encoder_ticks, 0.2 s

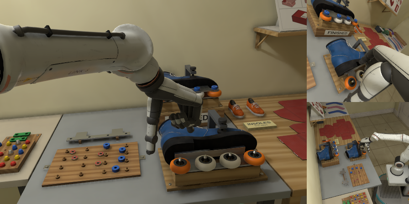R joints 16 -20 120 -33 55 17, 492 -155 165, 1 -1 -100, 78 -62 1, 89, tips 21 -9 177, 21 141 178, 9 62 105, -14 57 94, -31 55 85. Torso joints 318. Base. Camera -110 -239 516, 90 20 -38, 19 -98 -5
2226,1816,3412,1669,2671,2242,89,21,-9,177,21,141,178,9,62,105,-14,57,94,-31,55,85,318,0,0,2048

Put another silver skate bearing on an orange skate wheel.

2226,1816,3412,1669,2671,2242,99,21,-15,176,22,148,176,9,62,105,-14,57,93,-30,55,84,318,0,0,2048
